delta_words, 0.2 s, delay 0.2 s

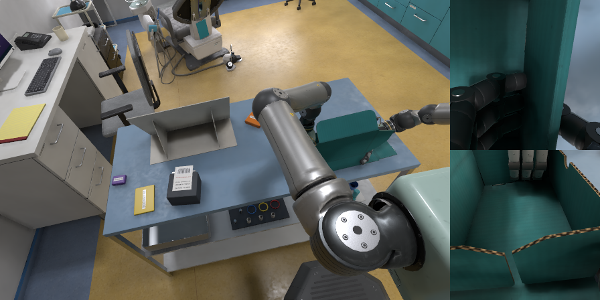R 413 860 649, -91 38 -16, -16 3 99, 126, tips 0 -98 129, 23 79 143, 0 77 145, -23 78 144. L 205 868 620, -10 98 -16, -97 -13 -19, 6, tips 0 16 141, 23 -7 142, 0 -7 142, -23 -8 142. Base. Camera 893, -10 78 61, 99 13 0

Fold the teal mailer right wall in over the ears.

R down 3 near 1 tipaway 0t500508506i500496503m500492503r500499501 L up 1 tipright 3 close 6t500476489i500511496m500511496r500507498 B500500500
